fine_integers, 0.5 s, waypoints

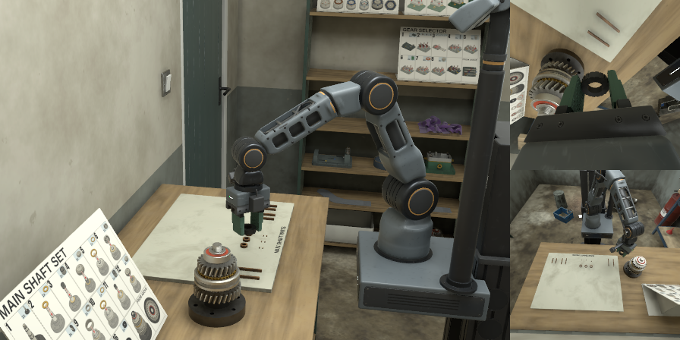R 466 199 172, 0 0 -100, -75 -66 0, 40. Base. Camera 269 1510 793, 13 -93 -34, -99 -15 2
46558,19908,17181,28644,-12899,7,4005,0,0,0

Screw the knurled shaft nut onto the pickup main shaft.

49346,26616,21193,31489,919,60,92,12,0,-2
